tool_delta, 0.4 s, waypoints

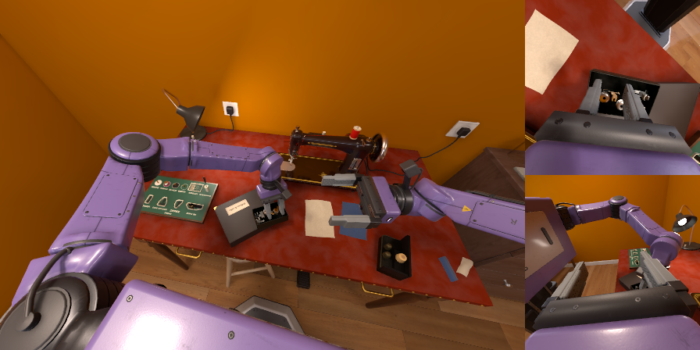R 155 363 226, -100 7 4, 4 -1 100, 94. L 46 616 327, 14 93 -33, -94 2 -34, 40. Base. Camera 695, 0 78 63, 100 0 0

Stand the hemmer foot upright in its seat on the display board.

R500500500 L500500513501500501500 B500500500
